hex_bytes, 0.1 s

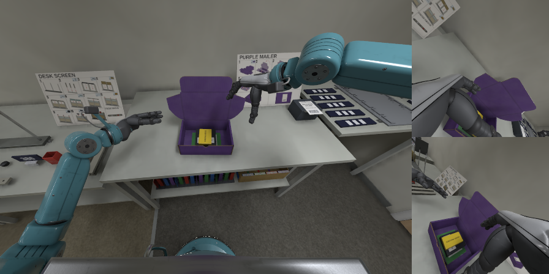R 112 284 366, -22 98 0, -46 -10 88, 96, tips 15 -16 121, 21 107 124, 4 110 123. L -173 334 375, 95 3 30, 28 -46 -84, 96, tips 15 11 123, 21 -102 125, 4 -104 126. Base. Head 0 50. Camera 560, 0 77 64, 100 0 0

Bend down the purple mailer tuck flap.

81E8377DC80480981500D80080080080080080080080080082180281C7F186A7C7000800800800800800800800800800800800800800800
